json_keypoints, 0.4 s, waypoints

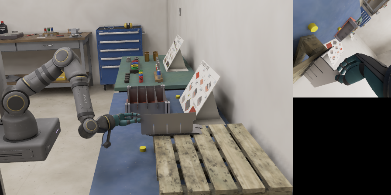R 558 -45 960, 100 -2 0, 2 100 0, 11, tips 11 27 105, 20 50 105, 4 51 105. Base. Camera 556 -1207 1444, 3 95 -32, 100 -4 -3
{"arm": {"points": [437.8, -42.9, 960.9, 557.5, -60.5, 960.4, 558.1, -29.9, 960.4], "thumb": [11.5, 27.4, 104.5], "index": [20.1, 50.5, 104.7], "middle": [4.3, 50.9, 104.9]}, "base": [0.0, 0.0, 0.000]}

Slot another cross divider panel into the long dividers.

{"arm": {"points": [448.7, -44.0, 981.1, 566.6, -61.1, 959.6, 567.0, -29.4, 959.6], "thumb": [11.9, 26.9, 104.5], "index": [20.1, 51.2, 104.6], "middle": [4.3, 51.4, 105.0]}, "base": [0.0, -0.1, 0.000]}
